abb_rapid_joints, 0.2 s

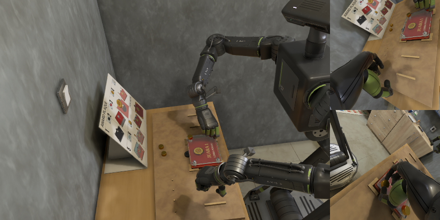R joints 84 41 -104 103 -65 50 117, 387 -74 42, 2 0 -100, -34 94 0, 9, tips 17 31 106, 18 63 108, 7 45 63, -10 43 56, -22 42 51. L joints 113 75 -124 109 105 -42 -21, 450 295 130, 0 -1 -100, -69 73 -1, 21, tips 17 -21 107, 17 -72 108, 6 -44 74, -10 -40 67, -22 -39 60. Torso joints 419. Base. Camera 550 970 992, 2 -80 -59, -99 6 -11
T_ROB_R: MoveAbsJ [83.9,40.5,-104.2,102.5,-65.4,50.4,117.1], vmax, fine, tool0;
T_ROB_R: g_MoveTo 8.6;
T_ROB_R: Set_thumb [17.4,30.7,106.1];
T_ROB_R: Set_index [18.1,63.4,108.2];
T_ROB_R: Set_middle [6.6,45.3,62.6];
T_ROB_R: Set_ring [-10.2,43.1,55.8];
T_ROB_R: Set_little [-21.9,41.6,50.6];
T_ROB_L: MoveAbsJ [113.3,74.7,-123.5,109.4,105.4,-41.7,-21.0], vmax, fine, tool0;
T_ROB_L: g_MoveTo 21.3;
T_ROB_L: Set_thumb [16.9,-21.3,106.7];
T_ROB_L: Set_index [16.6,-71.7,108.0];
T_ROB_L: Set_middle [6.4,-43.5,74.2];
T_ROB_L: Set_ring [-9.9,-40.3,66.5];
T_ROB_L: Set_little [-21.6,-38.9,60.0];
Set_torso [419.0];
Set_base [0.0,0.0,0.0];

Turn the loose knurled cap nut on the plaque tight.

T_ROB_R: MoveAbsJ [84.1,40.9,-104.8,103.2,-66.5,48.7,119.9], vmax, fine, tool0;
T_ROB_R: g_MoveTo 0.0;
T_ROB_R: Set_thumb [18.9,49.8,96.0];
T_ROB_R: Set_index [21.9,43.2,95.8];
T_ROB_R: Set_middle [6.6,45.3,62.5];
T_ROB_R: Set_ring [-10.4,43.3,55.5];
T_ROB_R: Set_little [-21.6,41.6,50.6];
T_ROB_L: MoveAbsJ [113.2,74.7,-123.5,109.3,105.5,-41.7,-21.0], vmax, fine, tool0;
T_ROB_L: g_MoveTo 21.6;
T_ROB_L: Set_thumb [17.4,-21.4,106.5];
T_ROB_L: Set_middle [6.4,-43.5,74.3];
T_ROB_L: Set_ring [-10.0,-40.4,66.8];
T_ROB_L: Set_little [-21.1,-39.0,60.2];
Set_base [0.0,-0.2,0.0];
